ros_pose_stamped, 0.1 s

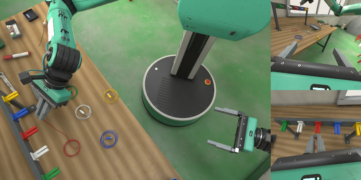R 652 -483 273, 68 -31 -66, -40 -92 2, 9. L 508 71 207, -7 -98 -19, -100 6 6, 110. Camera 747 -146 871, -40 -11 -91, -29 96 1
right_pose: {position: {x: 0.6523, y: -0.4828, z: 0.2730}, orientation: {x: 0.893, y: -0.184, z: 0.399, w: 0.091}}
right_gripper: {position: 0.0087}
left_pose: {position: {x: 0.5077, y: 0.0706, z: 0.2072}, orientation: {x: 0.545, y: -0.547, z: 0.418, w: 0.478}}
left_gripper: {position: 0.1100}

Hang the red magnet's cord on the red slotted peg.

right_pose: {position: {x: 0.6532, y: -0.4825, z: 0.2714}, orientation: {x: 0.893, y: -0.184, z: 0.399, w: 0.091}}
right_gripper: {position: 0.0000}
left_pose: {position: {x: 0.5078, y: 0.0709, z: 0.2071}, orientation: {x: 0.545, y: -0.547, z: 0.418, w: 0.478}}
